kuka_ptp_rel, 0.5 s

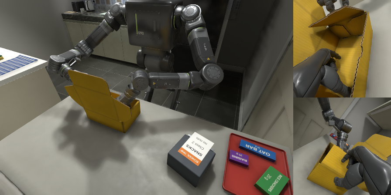R joints 44 36 -40 83 112 -71 -70, 462 -97 109, -1 49 -87, -3 87 49, 31, tips 15 15 124, 14 79 125, 6 43 74, -10 40 66, -21 39 59. L joints 47 33 -64 101 48 -58 12, 463 52 13, 1 -1 -100, -68 74 -1, 71, tips 15 13 123, 15 -103 124, 6 -43 74, -10 -40 66, -21 -39 60. Torso joints 346. Base. Camera 860 433 537, -68 -39 -62, -48 88 -3

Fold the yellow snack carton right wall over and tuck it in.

R: PTP_REL {A1 6.00, A2 -2.63, A3 -9.30, A4 2.58, A5 -14.70, A6 0.56, A7 11.58}
R: GRIP(31.2)
R: SET_index({index_x 1.1, index_y -1.2, index_z -0.1})
L: GRIP(56.4)
L: SET_thumb({thumb_x -0.1, thumb_y -1.4, thumb_z 0.7})
